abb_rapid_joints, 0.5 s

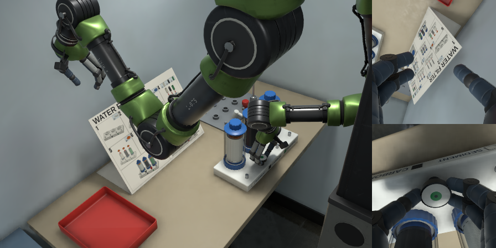R joints -28 -25 107 -33 -101 -52, 277 -185 866, 10 4 -99, 14 99 5, 28, tips 0 -22 144, 12 23 145, -12 23 146. L joints 3 31 113 -5 -106 -156, 610 226 1258, 4 -21 -98, 90 43 -6, 49, tips 0 34 146, 12 -33 146, -12 -32 147. Torso joints 789. Base. Camera -221 696 1774, 56 -57 -60, -75 -66 -6
T_ROB_R: MoveAbsJ [-28.0,-25.3,107.4,-32.7,-100.5,-52.5], vmax, fine, tool0;
T_ROB_R: g_MoveTo 27.7;
T_ROB_R: Set_thumb [0.0,-21.9,144.1];
T_ROB_R: Set_index [11.5,22.9,145.4];
T_ROB_R: Set_middle [-11.5,22.8,145.6];
T_ROB_L: MoveAbsJ [2.7,30.7,112.8,-5.1,-105.5,-155.6], vmax, fine, tool0;
T_ROB_L: g_MoveTo 49.4;
T_ROB_L: Set_thumb [0.0,33.8,146.0];
T_ROB_L: Set_index [11.5,-33.0,146.5];
T_ROB_L: Set_middle [-11.5,-32.4,146.6];
Set_torso [789.1];
Set_base [0.0,0.0,0.0];

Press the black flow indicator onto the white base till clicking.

T_ROB_R: MoveAbsJ [-28.4,-25.5,108.5,-32.7,-101.7,-52.8], vmax, fine, tool0;
T_ROB_R: g_MoveTo 13.0;
T_ROB_R: Set_thumb [0.0,-6.5,137.9];
T_ROB_R: Set_index [11.5,11.0,142.2];
T_ROB_R: Set_middle [-11.5,11.1,142.1];
T_ROB_L: MoveAbsJ [2.7,30.6,113.2,-5.1,-105.7,-155.6], vmax, fine, tool0;
T_ROB_L: g_MoveTo 49.8;
T_ROB_L: Set_thumb [0.0,34.0,146.0];
T_ROB_L: Set_index [11.5,-33.2,146.9];
T_ROB_L: Set_middle [-11.5,-32.7,146.6];
Set_base [0.1,0.1,0.0];
